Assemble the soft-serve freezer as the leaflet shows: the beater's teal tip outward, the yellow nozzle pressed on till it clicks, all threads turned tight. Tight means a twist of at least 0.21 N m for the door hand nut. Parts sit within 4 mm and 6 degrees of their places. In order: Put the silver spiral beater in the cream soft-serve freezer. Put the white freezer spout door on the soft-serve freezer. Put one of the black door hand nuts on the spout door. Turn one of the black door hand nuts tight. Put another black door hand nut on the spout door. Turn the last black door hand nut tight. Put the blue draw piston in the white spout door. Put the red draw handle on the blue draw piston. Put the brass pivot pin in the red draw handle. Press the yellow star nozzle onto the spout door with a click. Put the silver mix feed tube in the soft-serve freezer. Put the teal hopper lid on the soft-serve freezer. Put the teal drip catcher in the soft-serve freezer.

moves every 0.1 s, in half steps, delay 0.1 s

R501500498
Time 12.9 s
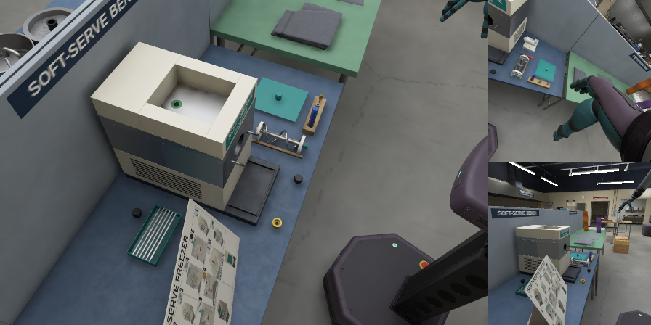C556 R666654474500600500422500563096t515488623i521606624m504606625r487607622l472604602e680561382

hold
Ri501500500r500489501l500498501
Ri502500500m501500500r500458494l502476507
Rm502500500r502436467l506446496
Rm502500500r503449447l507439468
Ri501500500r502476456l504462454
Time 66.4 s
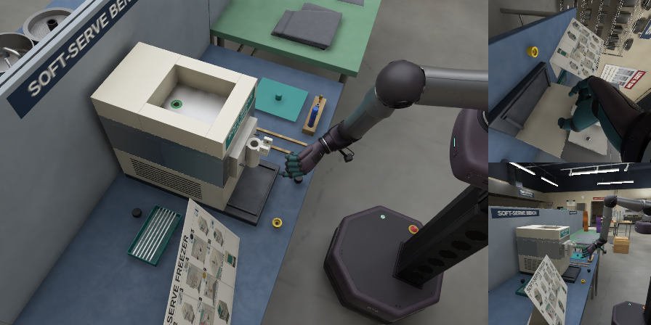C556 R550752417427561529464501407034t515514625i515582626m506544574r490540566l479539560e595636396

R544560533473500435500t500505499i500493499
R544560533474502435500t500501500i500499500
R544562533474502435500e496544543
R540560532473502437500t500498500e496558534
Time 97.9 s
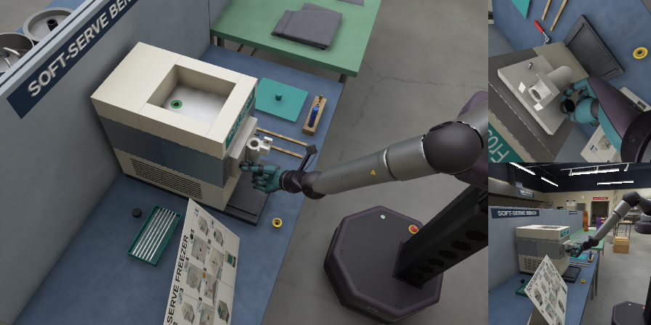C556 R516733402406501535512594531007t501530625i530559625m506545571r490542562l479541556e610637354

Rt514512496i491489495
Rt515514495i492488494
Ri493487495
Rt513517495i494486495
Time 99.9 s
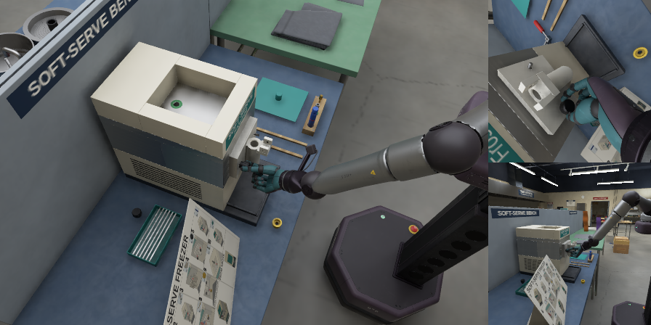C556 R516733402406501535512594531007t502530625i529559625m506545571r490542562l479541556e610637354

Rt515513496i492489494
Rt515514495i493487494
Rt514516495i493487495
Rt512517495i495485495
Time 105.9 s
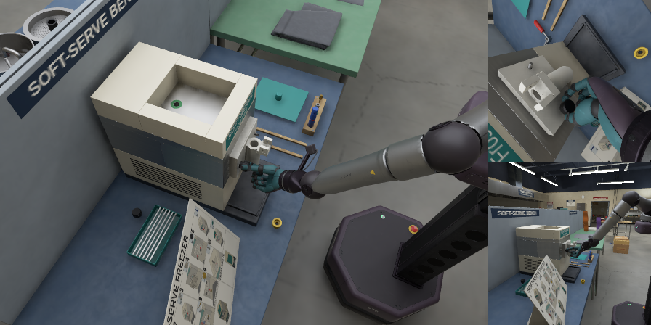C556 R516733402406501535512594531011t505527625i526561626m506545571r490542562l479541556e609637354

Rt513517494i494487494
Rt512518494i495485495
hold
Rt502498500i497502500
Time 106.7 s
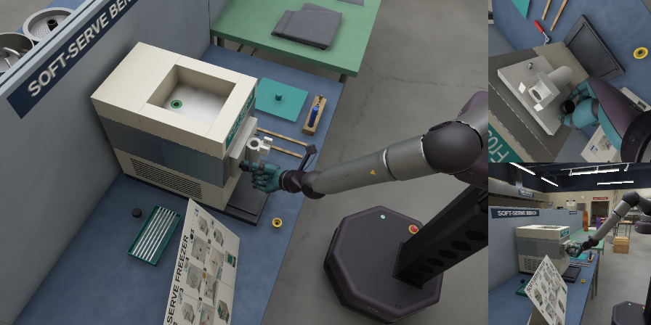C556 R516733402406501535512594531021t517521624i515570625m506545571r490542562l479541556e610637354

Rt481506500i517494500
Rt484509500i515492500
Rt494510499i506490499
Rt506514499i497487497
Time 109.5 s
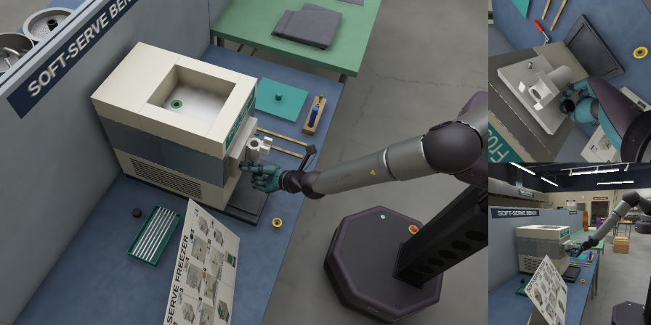C556 R516733402406501535512594531005t501531625i531558625m506545571r490542562l479541556e610637354

Rt514511497
Rt515513496i493489495
Rt514515495i493488495
Rt514516495i493487495
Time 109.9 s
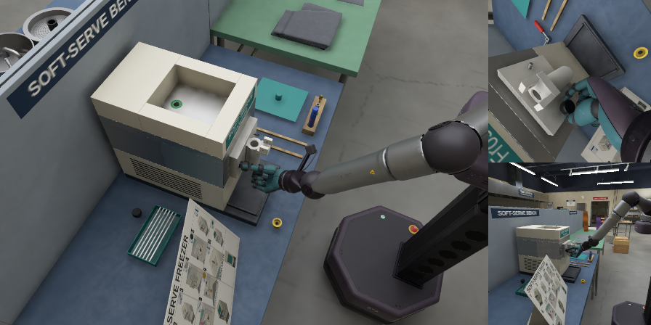C556 R516733402406501535513594531012t507527625i524562625m506545571r490542562l479541556e609637354

Ri495486495
Rt510518495
Rt504498500i498503500
Rt502495499i498506500
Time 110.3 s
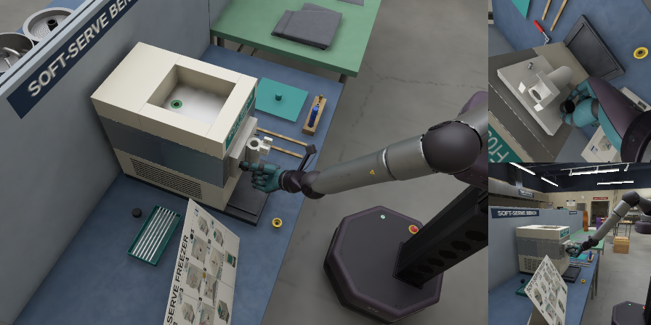C556 R516733402406501535513594531015t515526625i516565625m506545571r490542562l479541556e609637354

Ri499506500
R502498501t493497500i505503500
Rt486501500i514498500
Rt481507500i517493500
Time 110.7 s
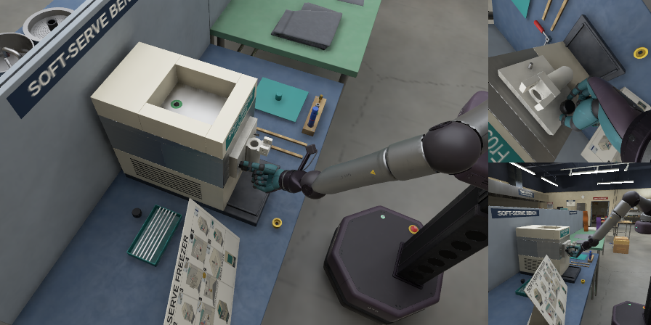C556 R516733402406501535512594531022t513521624i518571626m506545571r490542562l479541556e610637354

Rt486509500i513491500
Rt496511500i504490499
Rt507514499i496487497
Rt512516498i491484495
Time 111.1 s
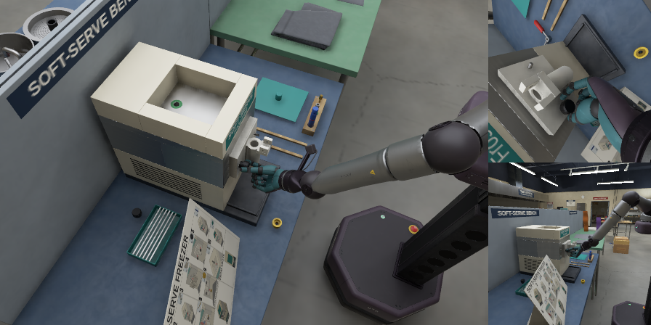C556 R516733402406501535512594531007t498530624i532560625m506545571r490542562l479541556e609637354

Rt514510499i492488496
Rt514509499
Ri492489495
Rt514511498i492489495
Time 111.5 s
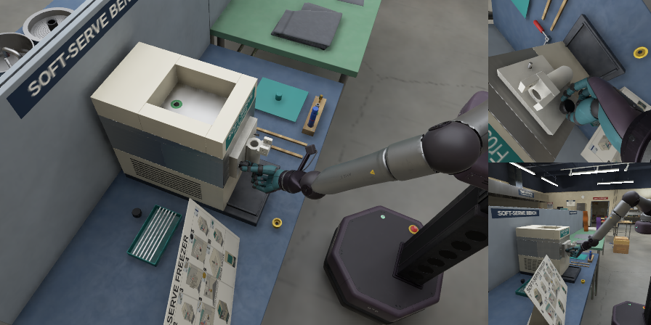C556 R516733402406501535512594531007t502530625i530559625m506545571r490542562l479541556e609637354

Rt515513496i492488494
Rt515514495i493488494
Rt514515495i493487495
Rt513516495
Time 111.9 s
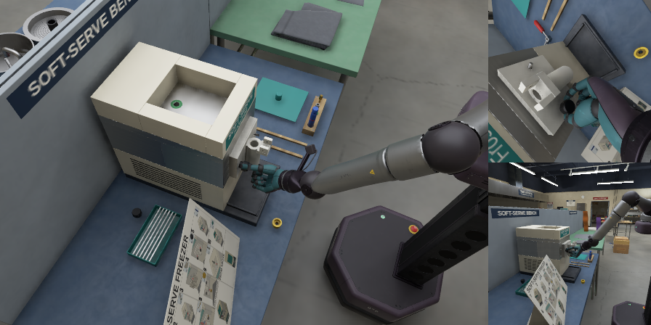C556 R516733402406501535512594531013t508527624i522564625m506545571r490542562l479541556e609637354

Rt512517495i497484495
Rt505499500i497502500
Rt503496500i498504500
Rt501495500i498505500
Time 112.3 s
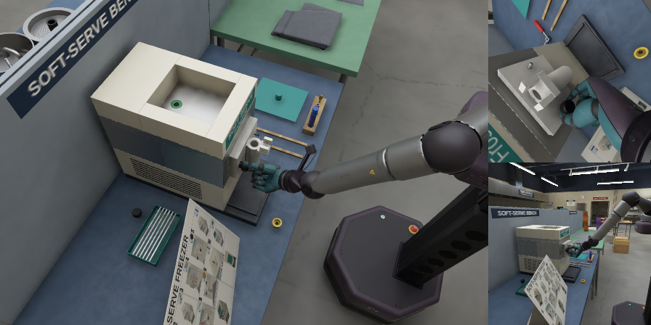C556 R516733402406501535512594531016t516525624i516567626m506545571r490542562l479541556e609637354

Rt496496500i502503500
Rt488499500i510500500
Rt482505500i516495500
Rt483509500i516492500
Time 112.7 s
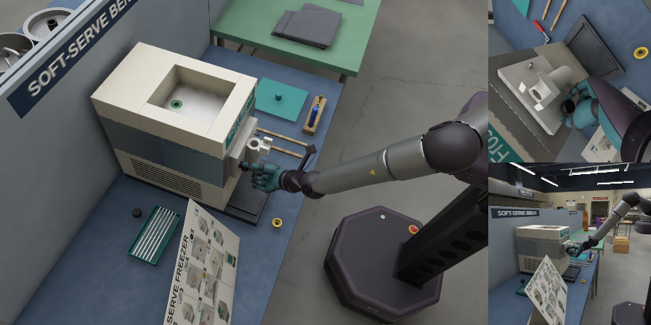C556 R516733402406501535512594531022t509521625i521570626m506545571r490542562l479541556e609637354

Rt491510500i508491500
Rt503513499i499488498
Rt512516498i492484495
Rt513516498i491485495
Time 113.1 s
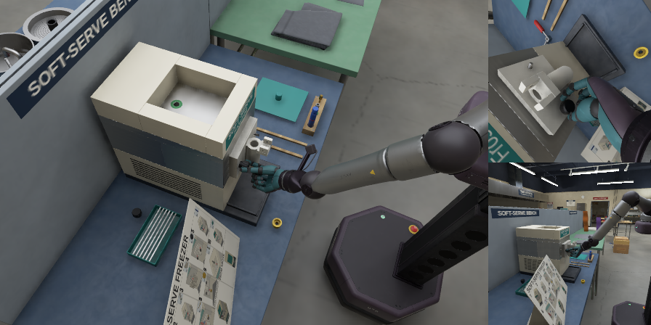C556 R516733402406501535512594531005t498532625i532559625m506545571r490542562l479541556e609637354

Rt514510499i492489496
Rt514509499
Rt515510498i492489495
Rt515512496i492489494
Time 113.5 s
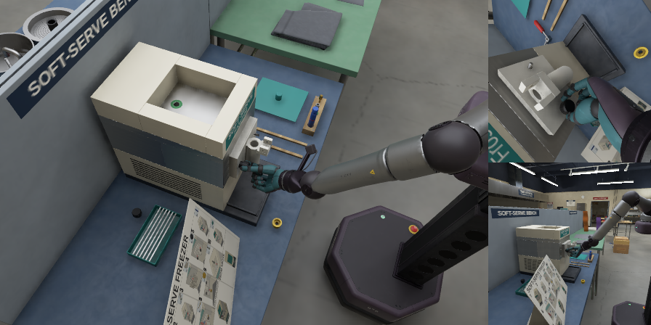C556 R516733402406501535512594531008t502529625i529560626m506545571r490542562l479541556e609637354

Rt515514496i492488494
Rt514515495i493487494
Rt513517495i494486495
hold
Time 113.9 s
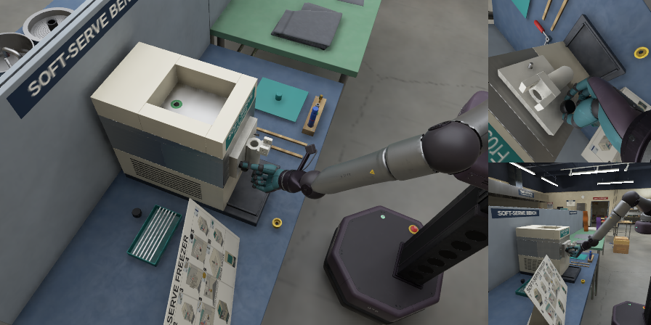C556 R516733402406501535512594531014t512525625i520564625m506545571r490542562l479541556e609637354

hold
Rt501497499i498503500
Rt499494500i498506500
Rt497495500i500506500
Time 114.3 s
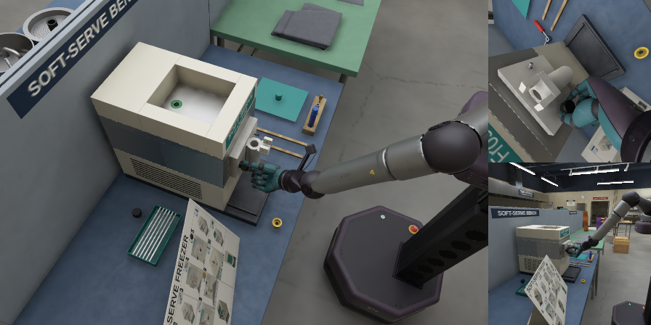C556 R516733402406501535512594531016t518524624i516567625m506545571r490542562l479541556e609637354

Rt491498500i507503500
Rt484503500i514497500
Rt482508500i517492500
Rt487509500i511491500
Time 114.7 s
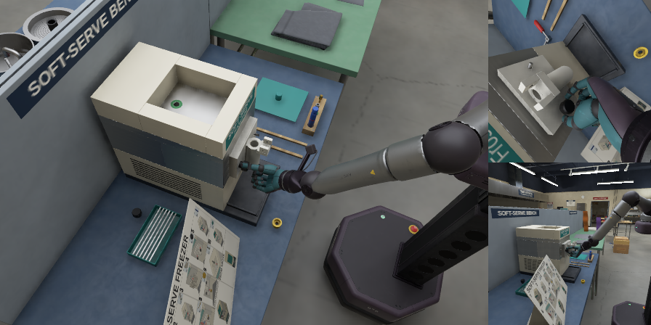C556 R516733402406501535512594531020t506522625i526569626m506545571r490542562l479541556e609637354

Rt498511500i502489499
Rt508514499i494486497
Rt513516498i491484495
Rt515510499i493489496
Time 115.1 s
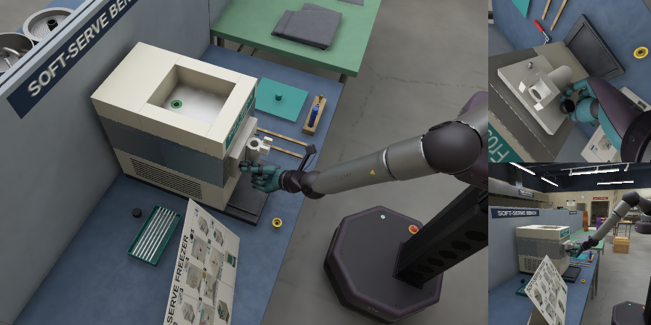C556 R516733402406501535512594531005t499532625i531558625m506545571r490542562l479541556e609637354

Ri493490496
Rt514510498i492490495
Rt514512497i492489495
Rt515513496i492489494
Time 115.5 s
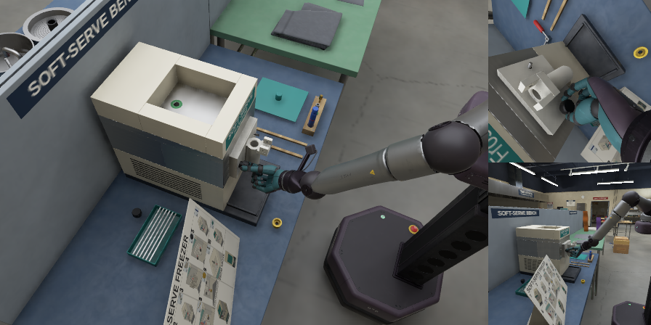C556 R516733402406501535512594531009t503529625i528560625m506545571r490542562l479541556e609637354

Rt515514495i493488494
Rt514516495i494487495
Rt512517495i495486495
hold
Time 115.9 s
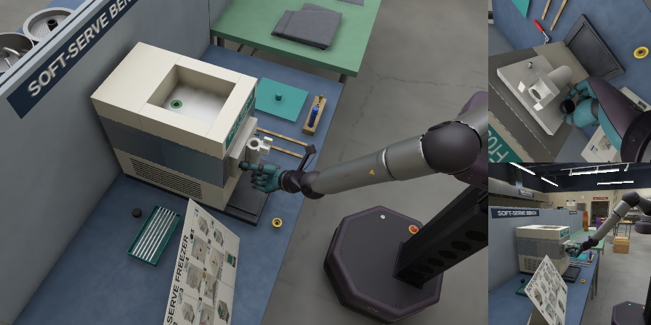C556 R516733402406501535512594531014t512526625i519564625m506545571r490542562l479541556e609637354

Rt503498499i496502500
Rt502495499i499505500
Rt501494500i499506500
Rt495497500i504504500
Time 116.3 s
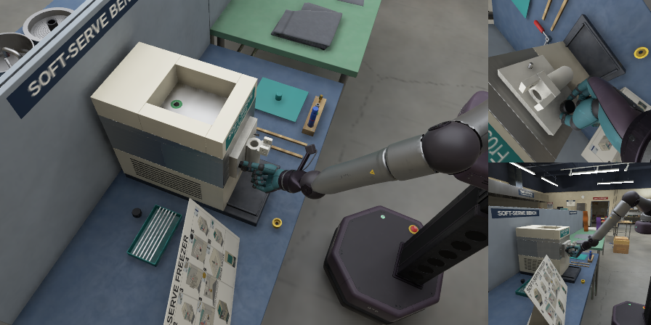C556 R516733402406501535512594531019t517523624i515568625m506545571r490542562l479541556e609637354

R502498501t487501500i512500500
Rt482506500i517494500
Rt484509500i515492500
Rt493510500i506490499
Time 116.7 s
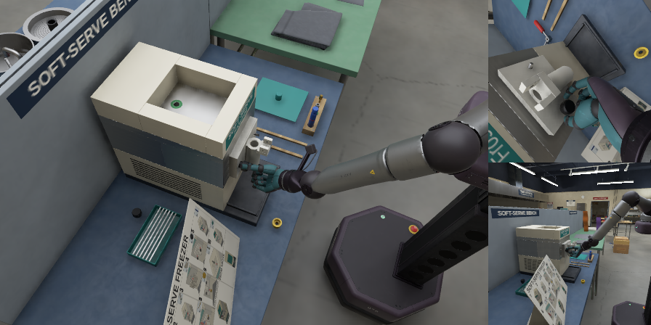C556 R516733402406501535512594531018t502524624i529567625m506545571r490542562l479541556e609637354

Rt505514500i497487498
Rt512516499i491484496
Rt515511500
Rt514510499i493490496
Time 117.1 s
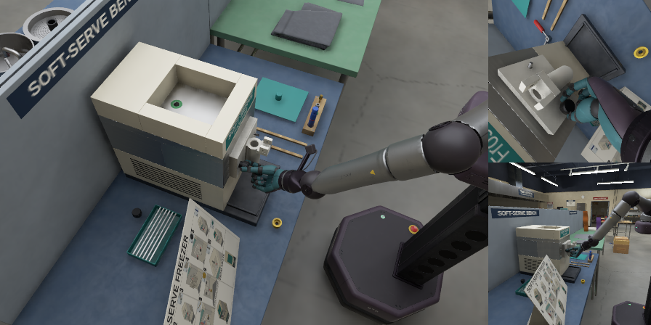C556 R516733402406501535512594531004t500532625i531558625m506545571r490542562l479541556e609637354

Rt514510498i493490495
Rt514511497i492490495
Rt514512496i492489495
Rt514514496i492489495
